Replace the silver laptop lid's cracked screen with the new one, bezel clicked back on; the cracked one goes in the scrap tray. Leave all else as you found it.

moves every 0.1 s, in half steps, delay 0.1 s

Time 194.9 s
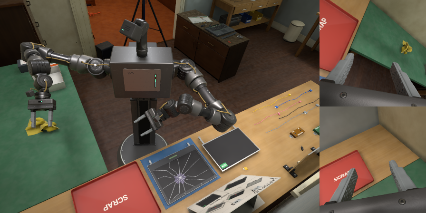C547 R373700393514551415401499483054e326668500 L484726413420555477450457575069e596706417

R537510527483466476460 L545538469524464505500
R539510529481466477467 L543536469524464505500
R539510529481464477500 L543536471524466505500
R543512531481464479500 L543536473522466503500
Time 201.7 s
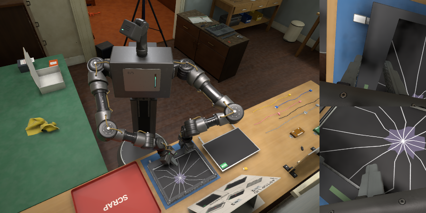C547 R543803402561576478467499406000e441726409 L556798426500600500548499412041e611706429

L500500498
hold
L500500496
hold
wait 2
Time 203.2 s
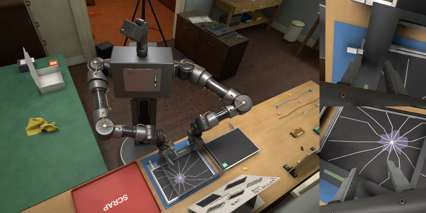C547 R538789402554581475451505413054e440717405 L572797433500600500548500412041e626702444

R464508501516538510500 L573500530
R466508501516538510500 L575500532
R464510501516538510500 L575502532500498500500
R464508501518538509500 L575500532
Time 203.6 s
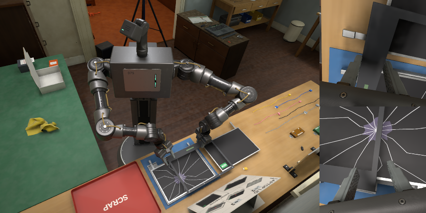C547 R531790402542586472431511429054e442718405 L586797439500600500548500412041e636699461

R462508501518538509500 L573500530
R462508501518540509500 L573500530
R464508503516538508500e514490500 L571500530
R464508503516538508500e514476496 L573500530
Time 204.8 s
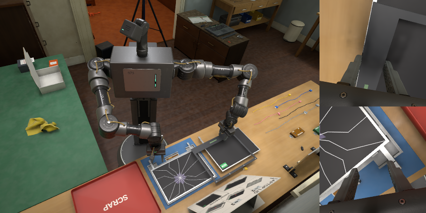C547 R511794403510598485400510501054e447710404 L628797455500600500549500413041e644689500

R464506503518536507500e496476492 L573500530
R466506503516536508500e498478494 L569500528
R470506505514532508500e502482496 L561502526
R480512505510524506500e500486498 L545512519
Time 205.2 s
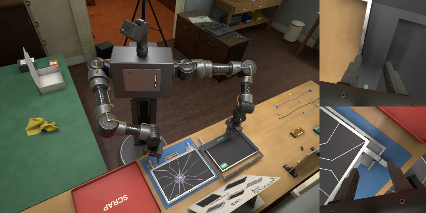C547 R504796404503600495403504525054e446705403 L642797461500600500549500413041e644687507

R486520502508514504500e504496500 L528524511
R494516500 L510522504
hold
R498502500
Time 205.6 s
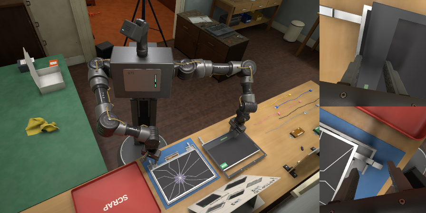C547 R501798404499600500407499536054e447704403 L648801463500600500549500413041e644687507

hold
L500500498
L500500498500502500520
L500500500
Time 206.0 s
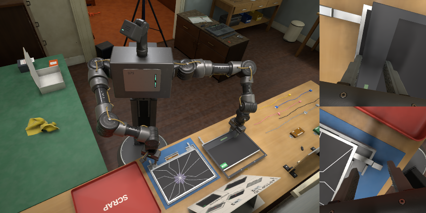C547 R501799404500600500407499536054e447704403 L648801463500600500549500413041e644687507

L500500502500500500500
L500500502
hold
hold
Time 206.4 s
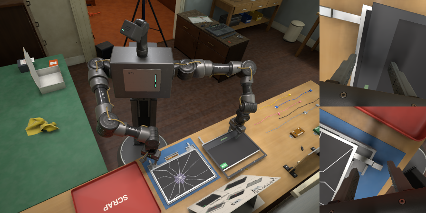C547 R501799404500600500407499536054e447704403 L648801463500600500549500413061e644687507

L496488498
L492466498500502500500
L470456491500508500493
L435466482500516500500
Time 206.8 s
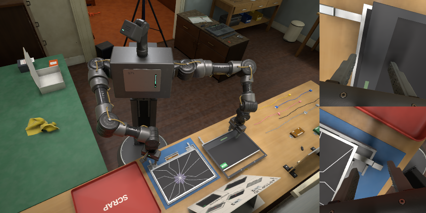C547 R501799404499600500407499536054e447704403 L647797463500600500548500412061e644687508

L403484473500524500500
L389498467500528500500
L385506465500528500500
L385508465500528500500
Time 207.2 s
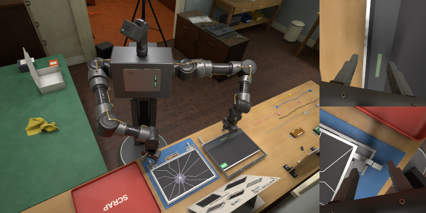C547 R501799404500600500407499536054e447704403 L630794458500600499534499406054e644687506

L385508467500528500500
L385506469502528500500
L385506467500528502500e489530396
L385506465500528502500e481530382
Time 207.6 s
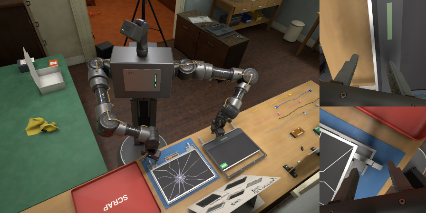C547 R501799404499600500407499536054e447704403 L609796452501600500517500401054e644692492

L387506465500528500500e472532373
L387508467502528500500e460538365
L385508467500528500500e446540361
L387508469500528500500e436536362
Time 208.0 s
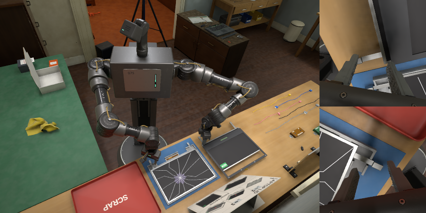C547 R501799404499600500407499536054e447704403 L587797446500600500498500400054e639698469

L399506473500526500500
L415504476500522500500
L442502484500514500500
hold
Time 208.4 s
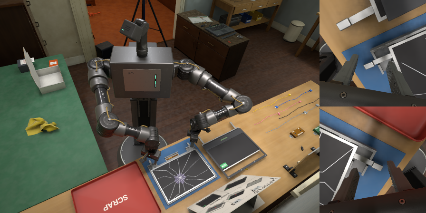C547 R501799404500600500407499536054e447704403 L569798441500600500482500402054e626704445

R500500502 L492500498
L500500500
R498500500
R498502498 L498502500
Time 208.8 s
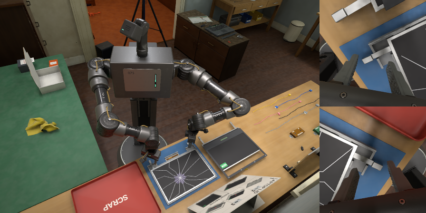C547 R501799404499600500407499536054e447704403 L567798440500600500481500402054e623705441

R498516498 L500516500
R500530500498500498500 L502530502502502502500
R502540502 L502540502
R504538500500500498497 L502538502500500502497
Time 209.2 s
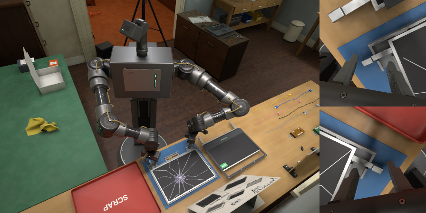C547 R501802404500600500407500536054e447706403 L567802440500600500480500402054e623707442

R504526498500500500496 L502524498
R502512496 L502510496500500500497
R502500494500500500497 L502500494
R502500494 L502500494500500500497
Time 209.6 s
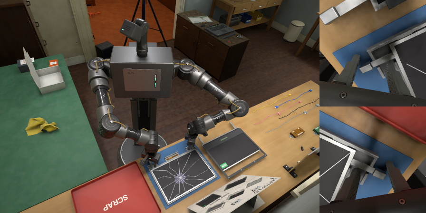C547 R502806404500600500407500536047e447709404 L567806440499600500481500402049e623710444

R502500494500500500497
L502500498500500500497
R500500498500502500497
L500500500500500500497
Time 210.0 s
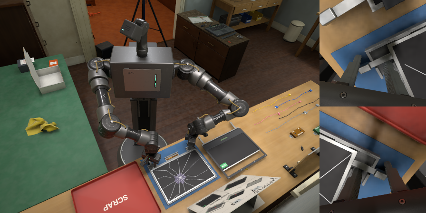C547 R502806403500600500407500535044e448709404 L568806439499600500480500402043e623710444

R500500500500502500500
R500500500500502500490 L500500500500498500490
R500500500500502500490 L500500500500498500490
R500500500500506500490 L500500500500494500490
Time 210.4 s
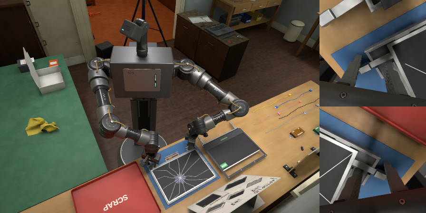C547 R502806403500600500406500534042e448709404 L568806439499600500478500403041e623710444

R500500500500508500490
R500500500500510500490
R500500498500510500500
R498500498
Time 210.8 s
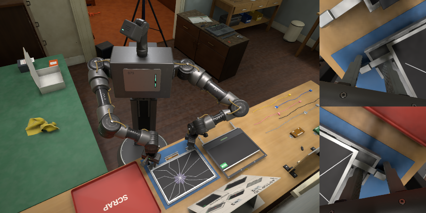C547 R502806403500600500405500532040e448709404 L568806439499600500476500403040e623710444

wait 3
L500500502
hold
hold
R500500500498514500500 L502498502
R500496500 L502494502498488498500
R500478500 L502478502498486498500
R500460498498514498500 L502458502
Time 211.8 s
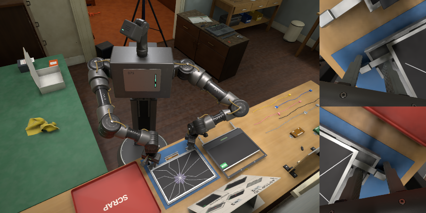C547 R502806403500600500405500532040e448709404 L568806440499600500476500403040e623710444

R500446496496516498500 L502446500
R498448498 L502446500496488498500
R498462498 L500462500
L502482500
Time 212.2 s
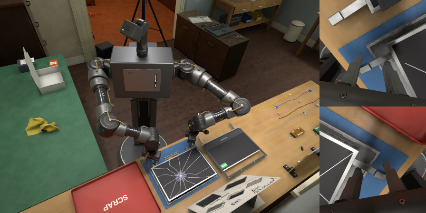C547 R502798403500600499405501532040e447704403 L568798440500600500477500403040e624705442

hold
R500498496
L502498500496486498500
hold
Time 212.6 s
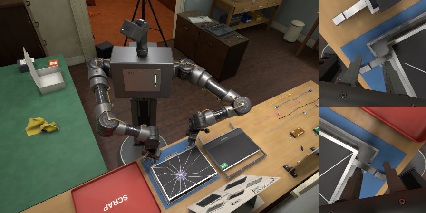C547 R502796403500600500405500532040e447703402 L568796440500600500477500403040e624704442

hold
hold
R474498483 L478500485e475500467
R449498467 L451500469e448500435
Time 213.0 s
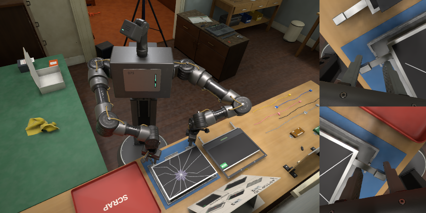C547 R502796403500600499405501531040e446703402 L568795440500600500477500403040e624704442

R421498452498516498500 L425498454e417488404
R410500446 L413496448e407488405
R406500445 L408496445e402494413
R406498445496516498500 L410498446e402498425
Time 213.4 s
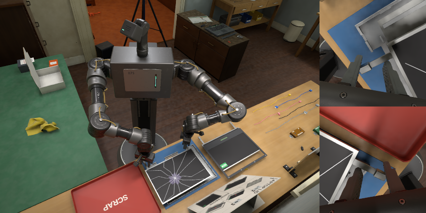C547 R490796396501600499405501531040e435701399 L556796433500600500477500403040e611702428

R410496444 L412500446
R408498445 L410500446e398490439
R406500443 L408498447e396480443
R404498443 L408496445494488498500e397478449
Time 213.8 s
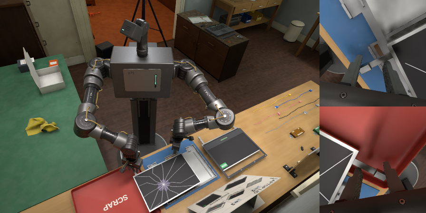C547 R473796387501600499405502531040e419699398 L539796423500600500477500403040e593702415

R406498445 L408496445e401490461
R406496447 L410498446494488498490e407498469
R406498445 L410498446e407502475
R408498445 L410500446e407500479
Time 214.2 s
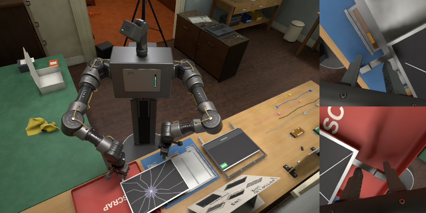C547 R456796377502600499405502531040e405697398 L521796413500600500476500403040e575699407

R408498445 L410498446
R408498445 L410498446
R406498445e456492511 L410498446
R406498445e462492511 L410498446
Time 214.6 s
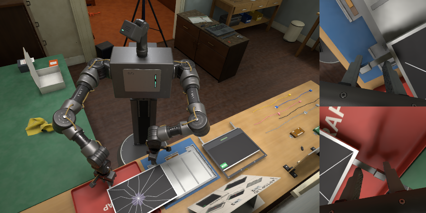C547 R438796367502600499405502531040e396696400 L504796403501600499476500403039e558699404

R408496445e468494511 L412498446
R410498444494518500500e472502507 L413498448
R419500448e480504507 L421502452
R427506456 L431506458
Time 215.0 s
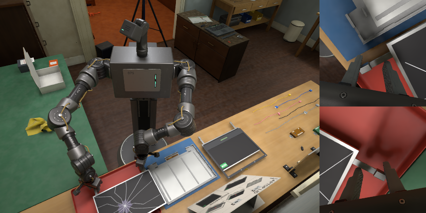C547 R421796357502600499405502531040e391695402 L487796393500600500476500403039e540699404

R453518471 L455520471
R476532485 L480534487
R494540494 L496542496
R500540496 L504540498
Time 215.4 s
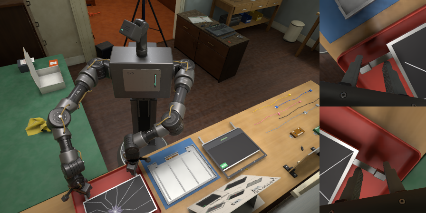C547 R411800351502600498405503531040e390697402 L477799388500600499476499403039e527702407

R500534498500518500500 L504534500
R500524498500518502500 L502524500498484500500
R500512500500516502500 L502514502
R498504500500518502500
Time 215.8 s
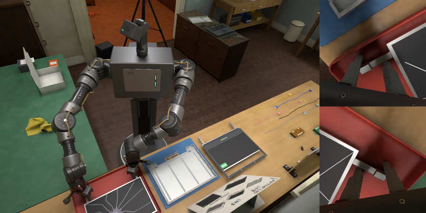C547 R411807351502600498405502531040e394703402 L476806387500600499476499403039e526707408

hold
R500502500 L504500500
hold
R500502500500514500509 L504500500500490498509
R500502500500510500500 L504500500500494498500
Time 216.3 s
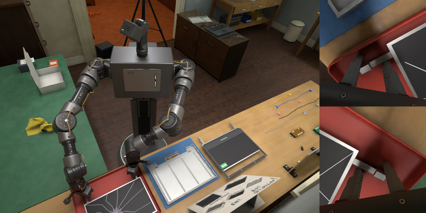C547 R411807351501600498405502530040e394703402 L476806388500600499476499403039e526707408

R500502500500506500500 L504500500500498498500
R500504502500502500509 L504500502500500500500
R500504502500500500510 L504502502500500500510
R500504502500500500506 L504502502500500500506
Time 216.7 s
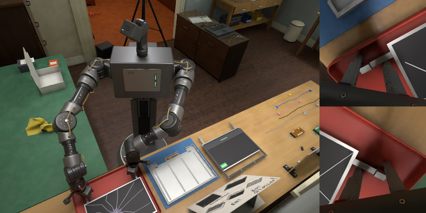C547 R411807350502600498405502532041e394703402 L476806387500600499476499403040e526707408

R500504502500500500500 L498502500
hold
hold
hold
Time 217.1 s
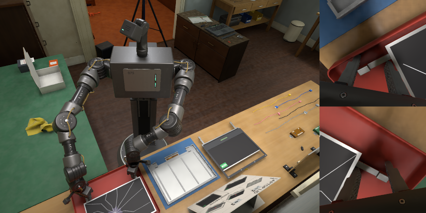C547 R410807350501600498405502532047e394703402 L477807387500600499476499403046e526707408

R502490504 L500486500
R502464504 L500462502
R510434508500502500507 L508432502500502500508
R522412513500506500500 L520412503500506500500
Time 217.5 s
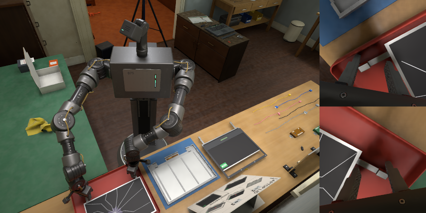C547 R410803351501600498405502532047e393701402 L477803387500600499476499403046e526706408

R553420527502512500500 L548420503500512500500
R581446538502520500500 L576448500500520500500
R605478545502528500500 L598478497502524500500
R615492549502530500500e538498491 L606492497502528500500
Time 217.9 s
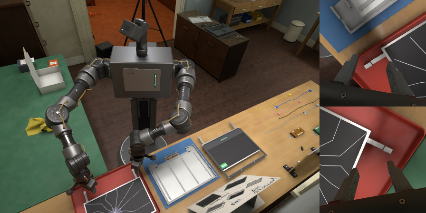C547 R421790356501600498409502541054e390692402 L486790388500600498467498406054e537696404

R615494549502532500500 L606494497502528500500
R613492551502530500500 L604494499502528498500
R612494553500532500500 L604494499502528498500
R612494553500532500500 L604494499500528500500
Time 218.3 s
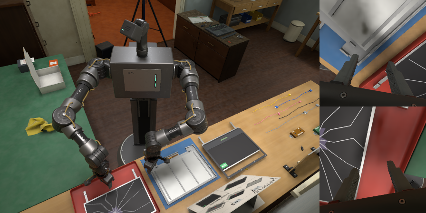C547 R442789365500600499419501559054e398692399 L506789387500600499451499413054e556692403

R611494551502532500500 L604494497500528500500
R615494549502530500500 L606494497500528500500e589478520
R615494549502530500500e592498493 L606494499502528500500e581476524
R615494551500530500500e596490497 L608494499502528500500e581478528
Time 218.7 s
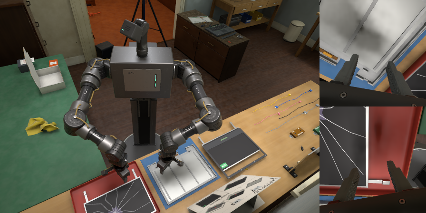C547 R464788374500600499433501574054e411695398 L526788386500600499436499424054e573689406

R613492551500532500500e594494503 L604494499502528500500e579480528
R613492551500532500500e600494507 L604492497500528500500
R611494551502532500500e604488513 L604492497500528500500
R609494549502530500500e607480519 L602494499500526500500
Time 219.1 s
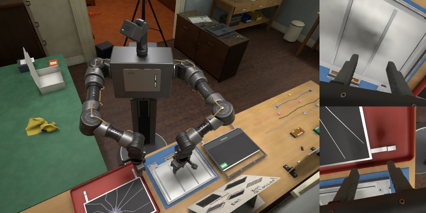C547 R485787383500600499450501586054e429694398 L545786386500600500423500437054e588685411

R599494545500526500500e595486523 L594494499500524500500
R585494538500522500500e579498524 L578496500500520500500
R557496526500516498500e552502515 L552496499500514500500
R528498513 L526498499
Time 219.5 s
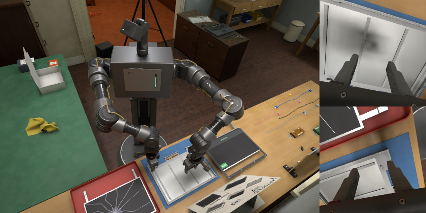C547 R503786391499600500464500593054e447692401 L562786386499600500414499449054e600682418

hold
R498500500500500500500
hold
hold
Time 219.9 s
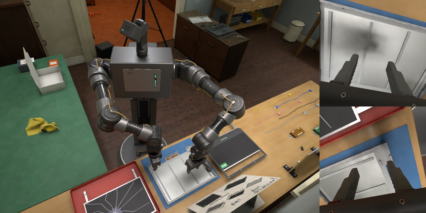C547 R505786392500600500467500594054e451692402 L564785385500600500413500451054e603682419

hold
hold
R498500500 B500500503
B500500510
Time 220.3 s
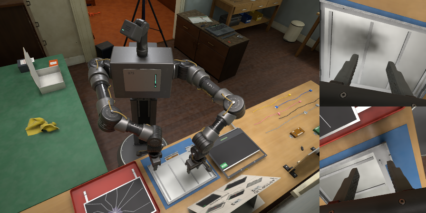C547 R505786392500600500467500594054e451692402 L564785385500600500413500450054e602682419

B500500521
B500500533
B500500544
B500500553
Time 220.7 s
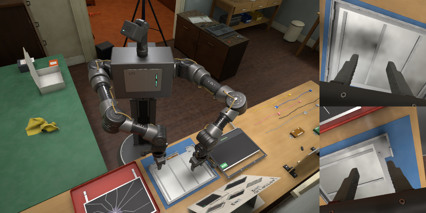C547 R513786394500600500460500592054e456692401 L572785391500600500417500445054e607682425

R502498500 L502498502 B500500562
R502498502 B500500568
B500500575
R502500502 L502500502 B500500579
